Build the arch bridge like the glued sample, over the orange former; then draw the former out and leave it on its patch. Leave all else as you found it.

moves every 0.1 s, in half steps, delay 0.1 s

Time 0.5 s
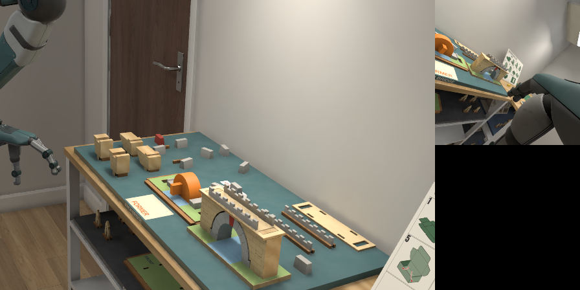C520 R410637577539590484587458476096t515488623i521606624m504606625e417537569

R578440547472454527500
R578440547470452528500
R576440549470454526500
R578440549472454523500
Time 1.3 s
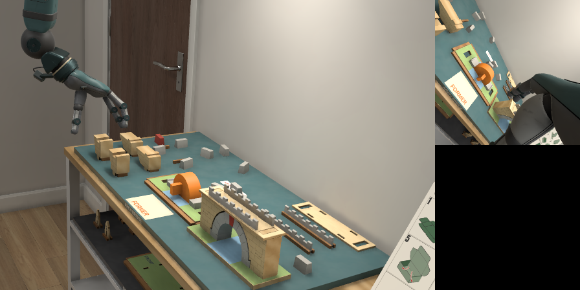C520 R443612596523590463586499551096t515488623i521606624m504606625e407477597

R574442550473456519500
R574442548475456519500
R572442548475458519500
R572442548477456518500
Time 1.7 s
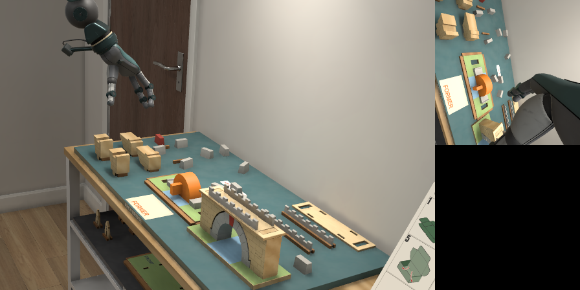C520 R460599605524584452563523574096t515488623i521606624m504606625e397466603

R572442548477456518500
R571444546477456518500
R571444544479456518500
R571444544481458518500
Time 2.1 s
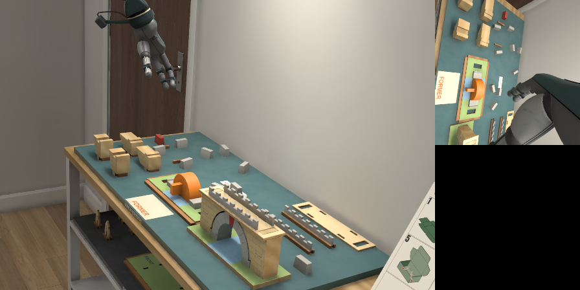C520 R476585615530579447532544584096t515488623i521606624m504606625e395465607

R571444544482458515500
R568444541482458515500
R557454533486466513500
R541468523492476510500
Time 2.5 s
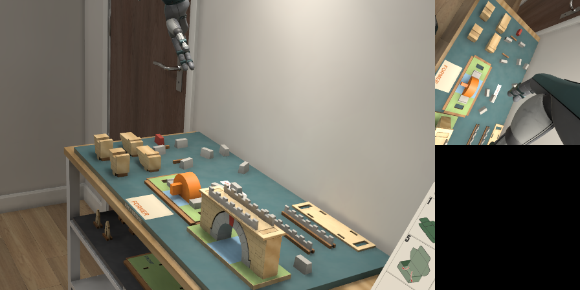C520 R492573624538576447499558582096t515488623i521606624m504606625e400471612

R524480512495486505500
R511490504498494502500
R504496501
R502498500500498500500
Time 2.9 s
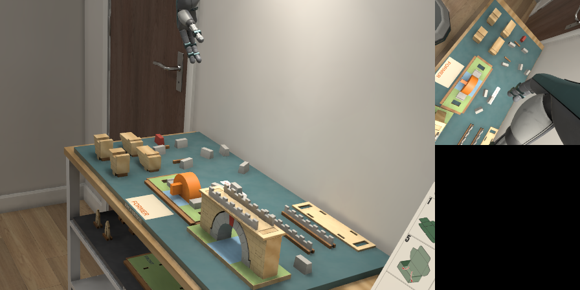C520 R496569627540576448489560579096t515488623i521606624m504606625e403475613

R500500500
hold
hold
R500502498
R500510498e500510500
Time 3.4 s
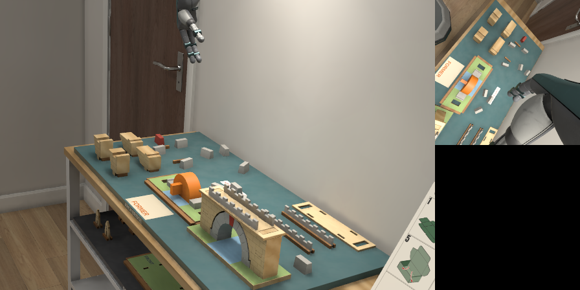C520 R496569627540575448488560579096t515488623i521606624m504606625e404475613

R500522500e500524500
R500532500e500534500
R500540500e500540500
R500550500e502546500
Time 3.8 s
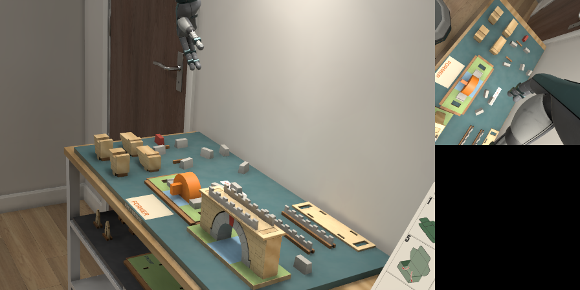C520 R496575627540575448488560579096t515488623i521606624m504606625e404480613

R500554500e504548501
R500548500e502544500
R500542500e500542500
R500540500e500542500
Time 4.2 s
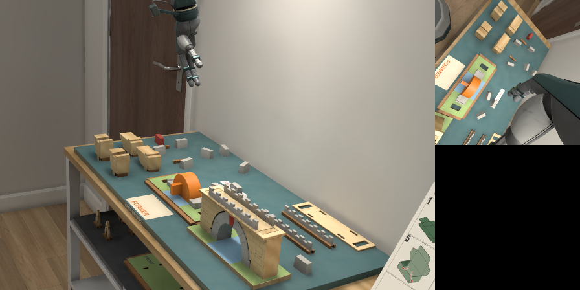C520 R496585627540575448488560579096t515488623i521606624m504606625e404490614

R500540500e500542500
R500542500e500542500
R500544500e500542500
R500540500e500540500
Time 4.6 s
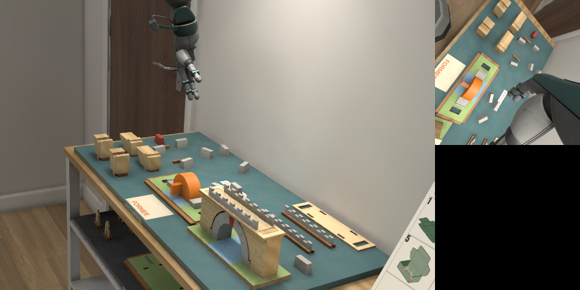C520 R496595627540575448488560579096t515488623i521606624m504606625e404499614

R500540498e500540500
R500536498e500540500
R500540500e500542500
R500542500e500542500
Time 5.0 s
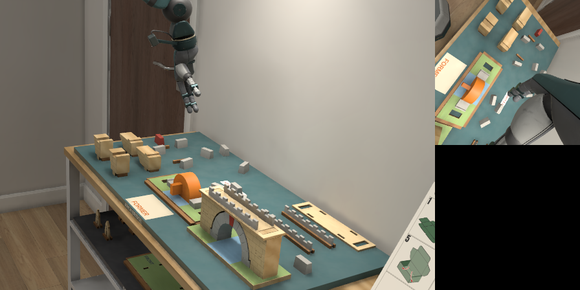C520 R496604627540575448488560579096t515488623i521606624m504606625e404508614

R500542500e500542500
R500542500e500542500
R500540500e500542500
R500540500e500542500
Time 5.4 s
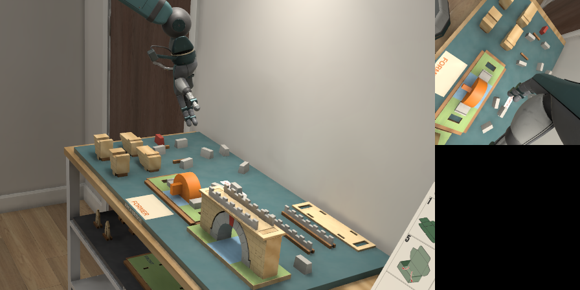C520 R496614627540575448488560579096t515488623i521606624m504606625e404517614

R500536500e498540500
R500528500e496536499
R500516500e498522498
R500506500
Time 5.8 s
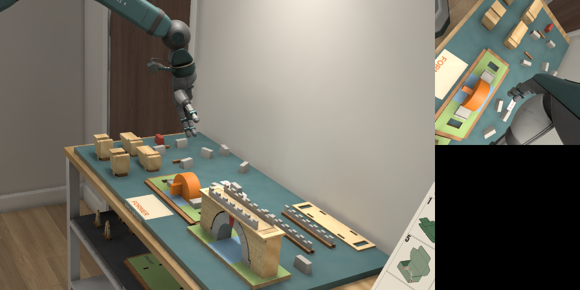C520 R496621627540575448488560579096t515488623i521606624m504606625e404526613

hold
hold
hold
R490488524505520503500
R481474550512540508500
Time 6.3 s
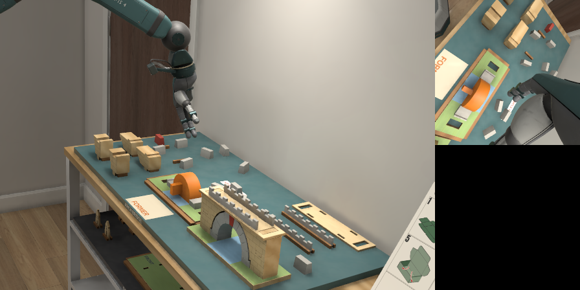C520 R497621627540575448488560579096t515488623i521606624m504606625e404527613

R476470567512550510500
R475474574512556512500
R475476576512558512500
R473476574510558512500
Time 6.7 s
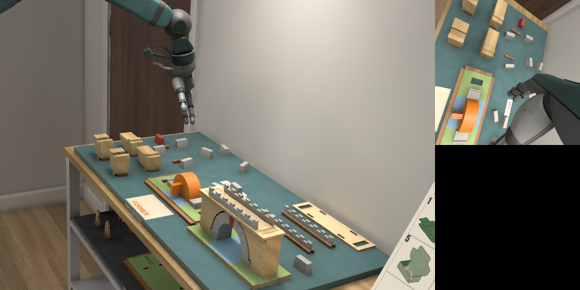C520 R491615640515582445514553584096t515488623i521606624m504606625e403528619

R471476574510558512500
R473478574508558511500
R472478572508558511500
R472478570506560511500
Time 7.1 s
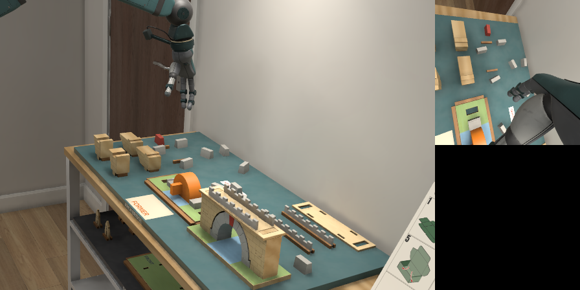C520 R484610657485586452544550575096t515488623i521606624m504606625e402530625

R470478570506560509500
R470480570504560509500
R470480568504560509500
R470478568502560510500
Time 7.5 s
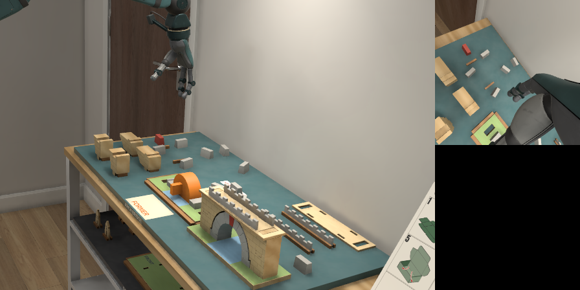C520 R477606671462586465567551554096t515488623i521606624m504606625e402533631

R470478568502560510500
R468480569499560508500
R466478569499558508500
R467478565497556507500
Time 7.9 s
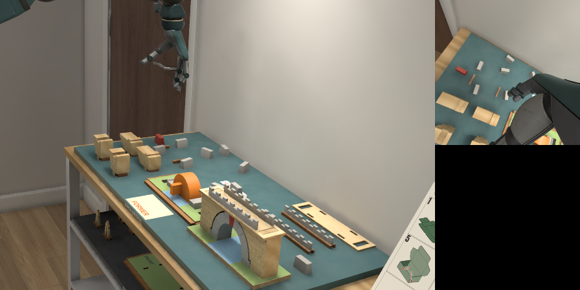C520 R469600689444582491581557516096t515488623i521606624m504606625e400537637

R473484554497546505500
R480490538499532504500
R489494520498518502500
R496496509500510500500
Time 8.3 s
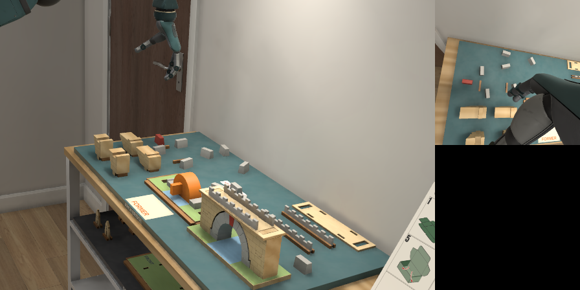C520 R463597701441580509579560488096t515488623i521606624m504606625e399540643

R498498502500504500500
hold
hold
hold
